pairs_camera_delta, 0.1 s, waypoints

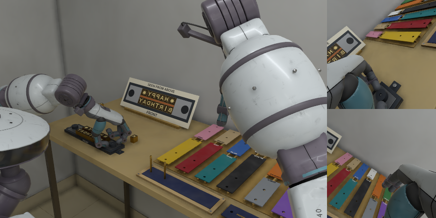R 173 1 725, -1 92 38, 64 -29 71, 119, tips 21 -14 152, 30 130 154, 6 130 155. L -184 131 1123, 1 92 38, -90 18 -40, 13, tips 24 -34 132, 26 -82 134, 9 -54 91. Base. Camera 562, 1 -92 -38

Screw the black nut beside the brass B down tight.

R: position x=+0 y=+0 z=+0 thumb thumb_x=+0 thumb_y=+0 thumb_z=+0 | L: position x=-1 y=+0 z=-2 rotation rx=+0.4 ry=-14.0 rz=-5.0 grip=+7 thumb thumb_x=+0 thumb_y=+4 thumb_z=+1 index index_x=-1 index_y=-4 index_z=+1 middle middle_x=+0 middle_y=+0 middle_z=+2 | base forward=+0 left=+0 turn_left=+0.1
